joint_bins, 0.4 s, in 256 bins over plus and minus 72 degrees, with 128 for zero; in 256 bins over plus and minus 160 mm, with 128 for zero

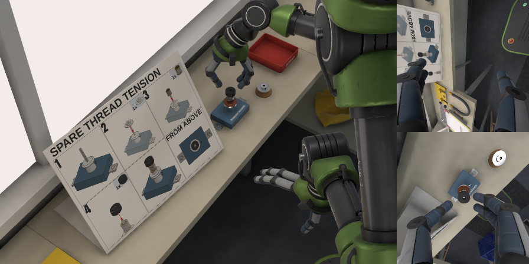R joints -14 7 83 24 -57 141, 553 -67 127, 0 0 -100, -70 -72 0, 38, tips 0 -28 146, 12 27 147, -12 27 147. L joints -42 -53 135 3 -85 41, 200 184 188, 57 0 -82, -82 0 -57, 126, tips 0 75 145, 12 -74 147, -12 -74 147. Torso joints 812. Base. Camera -194 878 1349, 44 -48 -76, -76 -65 -2

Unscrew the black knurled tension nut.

128 129 122 128 134 127 76 128 128 128 128 128 128 128 128 128 127 128 128 128 128 129 255 128 128 128 128 128 128 128 128 128 128 128 128 128
